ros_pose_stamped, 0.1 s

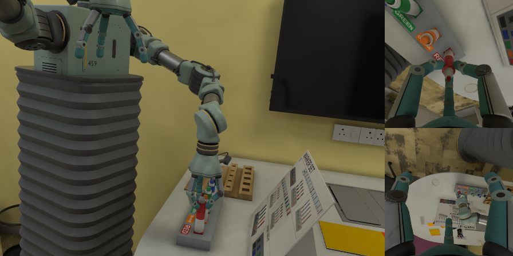R 377 -244 516, 0 0 -100, 0 100 0, 142, tips 0 -82 147, 71 41 147, -71 41 147. L 545 -29 124, 0 0 -100, 97 24 0, 21, tips 0 18 146, 16 -9 146, -16 -9 146. Base. Camera 957 -818 534, -50 84 -21, 85 52 9
right_pose: {position: {x: 0.3772, y: -0.2436, z: 0.5163}, orientation: {x: 0.000, y: -1.000, z: 0.000, w: 0.001}}
right_gripper: {position: 0.1421}
right_thumb: {thumb_x: 0.0000, thumb_y: -0.0818, thumb_z: 0.1467}
right_index: {index_x: 0.0707, index_y: 0.0408, index_z: 0.1467}
right_middle: {middle_x: -0.0707, middle_y: 0.0408, middle_z: 0.1467}
left_pose: {position: {x: 0.5447, y: -0.0291, z: 0.1244}, orientation: {x: -0.615, y: -0.788, z: 0.001, w: 0.001}}
left_gripper: {position: 0.0207}
left_thumb: {thumb_x: 0.0000, thumb_y: 0.0184, thumb_z: 0.1458}
left_index: {index_x: 0.0157, index_y: -0.0092, index_z: 0.1465}
left_middle: {middle_x: -0.0164, middle_y: -0.0086, middle_z: 0.1460}
base: {forward: 0.0000, left: 0.0000, turn_left: 0.000}

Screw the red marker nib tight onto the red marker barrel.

right_pose: {position: {x: 0.3772, y: -0.2437, z: 0.5163}, orientation: {x: 0.000, y: -1.000, z: 0.000, w: 0.001}}
left_pose: {position: {x: 0.5441, y: -0.0296, z: 0.1243}, orientation: {x: -0.801, y: -0.599, z: 0.000, w: 0.002}}
left_gripper: {position: 0.0063}
left_thumb: {thumb_x: 0.0000, thumb_y: 0.0086, thumb_z: 0.1416}
left_index: {index_x: 0.0025, index_y: -0.0008, index_z: 0.1392}
left_middle: {middle_x: -0.0025, middle_y: -0.0027, middle_z: 0.1392}
base: {forward: -0.0002, left: 0.0001, turn_left: 0.000}
